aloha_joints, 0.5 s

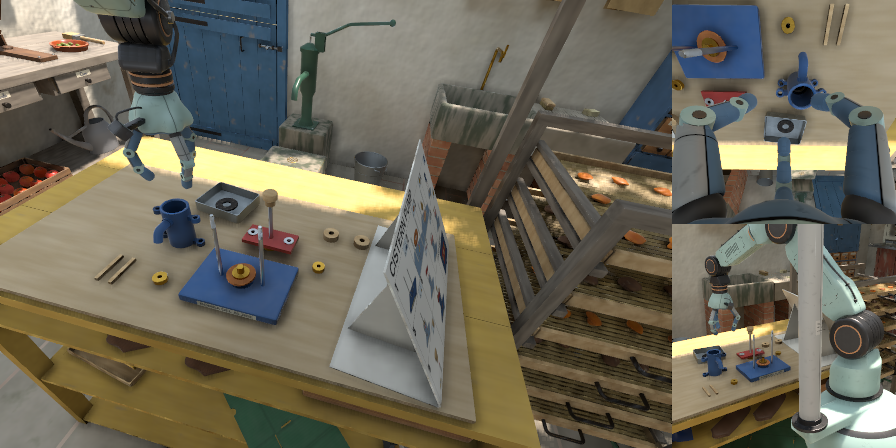R joints -18 33 84 -2 59 -42, 534 169 215, -1 0 -100, 50 87 -1, 69, tips 0 -43 146, 37 21 146, -37 21 146. Torso joints 314. Base. Camera 85 -206 547, 77 10 -63, 21 -97 11
[-0.309, 0.578, 1.469, -0.031, 1.027, -0.728, 0.49, 0.000, -0.043, 0.146, 0.037, 0.021, 0.146, -0.037, 0.021, 0.146, 0.314, 0.000, 0.000, 0.000]

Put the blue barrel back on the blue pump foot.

[-0.359, 0.655, 1.356, -0.034, 1.056, -0.676, 0.49, 0.000, -0.043, 0.146, 0.038, 0.022, 0.146, -0.037, 0.021, 0.146, 0.314, 0.000, 0.000, 0.000]
